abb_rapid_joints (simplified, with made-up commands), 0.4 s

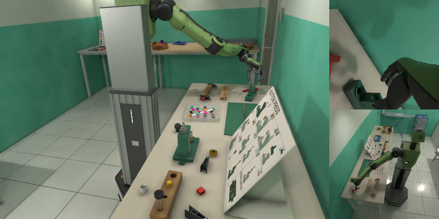R joints 13 49 55 -93 58, 282 -672 111, -57 1 -82, -6 -100 2, 45, tips 15 17 125, 24 77 126, 7 77 125, -10 40 66. Torso joints 833. Base. Camera -1262 -619 574, 86 32 -41, 32 -94 -6
MoveAbsJ [13.3,49.2,54.8,-93.5,58.4], v10, fine, tool0;
g_MoveTo 45.2;
Set_thumb [15.0,16.5,124.7];
Set_index [23.6,76.7,125.8];
Set_middle [6.8,76.8,125.5];
Set_ring [-10.2,40.2,65.8];
Set_torso [833.1];
Set_base [0.0,0.0,0.0];

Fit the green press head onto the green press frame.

MoveAbsJ [18.7,48.9,45.6,-95.6,60.6], v100, fine, tool0;
Set_thumb [14.9,16.3,124.7];
Set_middle [6.8,76.2,125.4];
Set_ring [-10.2,40.4,65.7];
